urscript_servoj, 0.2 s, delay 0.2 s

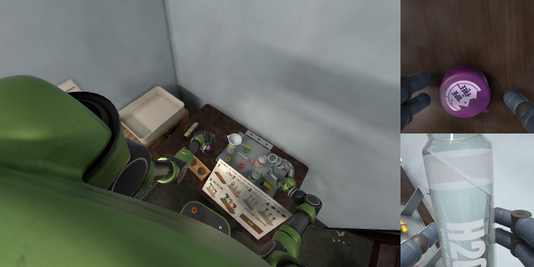R joints 25 0 73 64 -81 -49, 569 -211 231, 85 53 -2, 40 -61 68, 49, tips 0 -34 145, 12 32 146, -12 32 146. L joints 5 12 51 36 -33 124, 551 225 27, -1 0 -100, 90 -43 -1, 75, tips 0 47 146, 12 -45 147, -12 -45 147. Torso joints 803. Base. Camera 94 33 1043, 45 26 -86, 50 -87 0
servoj([0.4343, 0.0085, 1.2685, 1.1241, -1.4140, -0.8634]) # right
rq_move(157) # right
set_thumb([0.000, -0.034, 0.145]) # right
set_index([0.012, 0.032, 0.146]) # right
set_middle([-0.012, 0.032, 0.146]) # right
servoj([0.0872, 0.2175, 0.8938, 0.6333, -0.5829, 2.1681]) # left
rq_move(103) # left
set_thumb([0.000, 0.047, 0.146]) # left
set_index([0.012, -0.045, 0.147]) # left
set_middle([-0.012, -0.045, 0.147]) # left
set_torso([0.803])
set_base([0.000, 0.000, 0.0000])

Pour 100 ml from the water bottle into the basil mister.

servoj([0.1634, -0.0285, 1.5043, 0.9726, -1.4668, -0.2166]) # right
rq_move(186) # right
set_thumb([0.000, -0.006, 0.137]) # right
set_index([0.012, 0.010, 0.140]) # right
set_middle([-0.012, 0.009, 0.140]) # right
servoj([0.1840, 0.1389, 1.0766, 0.7848, -0.6595, 2.3512]) # left
rq_move(45) # left
set_thumb([0.000, 0.061, 0.146]) # left
set_index([0.012, -0.060, 0.147]) # left
set_middle([-0.012, -0.060, 0.147]) # left
